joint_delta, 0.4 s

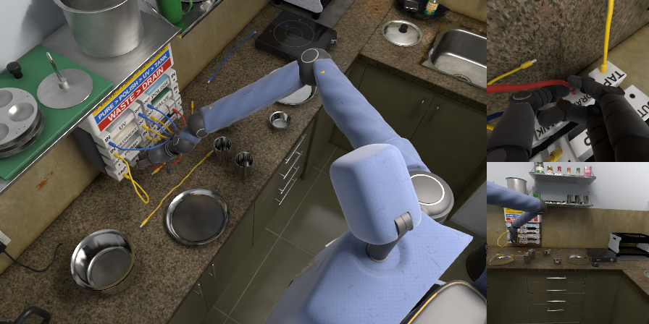R joints 85 26 -112 92 -24 -25 69, 944 62 129, 57 42 -71, 8 83 55, 0, tips 0 -7 167, 15 8 174, -15 -26 119. Torso joints 858. Base. Camera 9 381 1502, 41 -37 -83, -67 -75 0

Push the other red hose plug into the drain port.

R500501501501501501499500t500497502i500520504m500500500 B500500500
